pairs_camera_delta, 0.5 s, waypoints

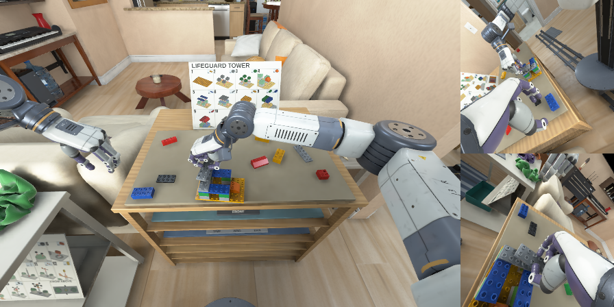R -78 47 564, -1 70 72, -98 -16 14, 7, tips 18 31 107, 18 62 108, 6 44 68, -10 41 60, -22 41 54. L -352 35 469, 0 71 70, -100 0 1, 43, tips 15 -18 124, 24 -76 126, 7 -76 125, -10 -40 66, -21 -40 59. Base. Head 0 45. Camera 520, 0 -71 -71

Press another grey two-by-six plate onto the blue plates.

R: position x=+35 y=+28 z=-11 rotation rx=-1.0 ry=-6.4 rz=-6.9 grip=-4 thumb thumb_x=+0 thumb_y=+2 thumb_z=-1 index index_x=+0 index_y=-4 index_z=-2 middle middle_x=+0 middle_y=+0 middle_z=+0 ring ring_x=+0 ring_y=-1 ring_z=+1 little little_x=+0 little_y=+0 little_z=+0 | L: position x=+0 y=+0 z=+0 rotation rx=+0.0 ry=+0.0 rz=+0.1 grip=-1 thumb thumb_x=+0 thumb_y=+1 thumb_z=+0 index index_x=+1 index_y=+0 index_z=+0 middle middle_x=+0 middle_y=+0 middle_z=+0 ring ring_x=+0 ring_y=+0 ring_z=-1 little little_x=+0 little_y=+0 little_z=+0 | base forward=+0 left=+0 turn_left=+0.0
